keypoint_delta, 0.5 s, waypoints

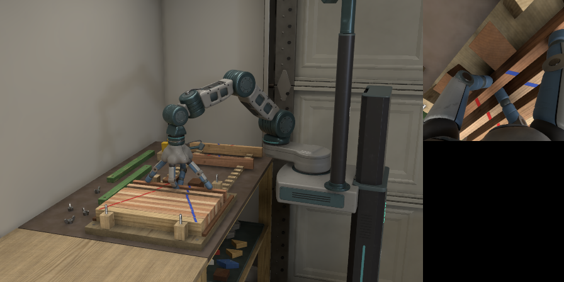R -129 611 1561, 0 100 0, -32 1 -95, 11, tips 0 -15 156, 119 0 142, 0 15 156, -119 0 142. Base. Camera 679, 0 27 96, 100 1 0

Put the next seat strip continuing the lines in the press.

R500499500502501504499501495t500498500i499500500m500502500r500500500 B500500500
